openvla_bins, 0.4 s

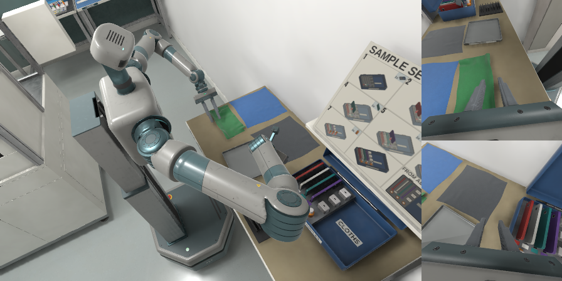R 311 79 1127, 51 22 83, 69 48 -54, 38. L 27 -125 1451, 41 90 13, -90 42 -13, 36. Base. Camera 1078, -18 -62 -77

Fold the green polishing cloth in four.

128 128 128 128 128 128 75 131 139 135 128 127 129 72 128 128 128
